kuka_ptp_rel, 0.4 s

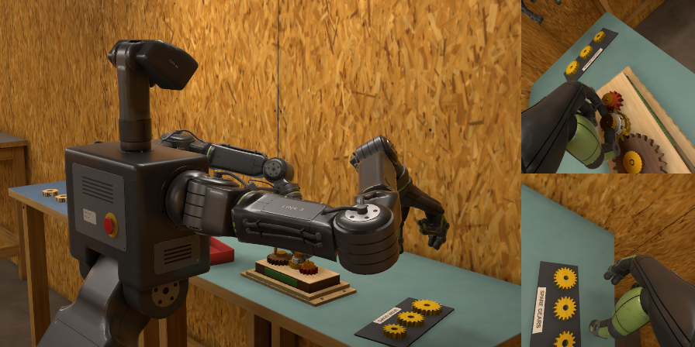R joints 78 85 -61 124 -114 84 -123, 427 -395 1040, 3 -1 -100, 94 -35 4, 67, tips 15 6 124, 24 88 125, 6 88 125, -10 40 66, -21 39 59. L joints 91 21 -98 91 111 -50 -34, 442 -51 925, 0 0 -100, 9 100 0, 9, tips 17 -30 106, 18 -64 108, 6 -44 65, -10 -40 58, -21 -40 52. Torso joints 397. Base. Camera -696 -1158 1453, 66 72 -20, 74 -67 0

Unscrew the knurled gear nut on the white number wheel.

R: PTP_REL {A1 0.09, A2 -0.08, A3 0.06, A4 -0.07, A5 0.06, A6 0.14, A7 -0.06}
R: GRIP(66.4)
L: PTP_REL {A1 6.29, A2 1.77, A3 -7.56, A4 12.88, A5 -30.34, A6 8.12, A7 55.49}
L: GRIP(0.0)
L: SET_middle({middle_x 0.0, middle_y -1.0, middle_z -1.5})
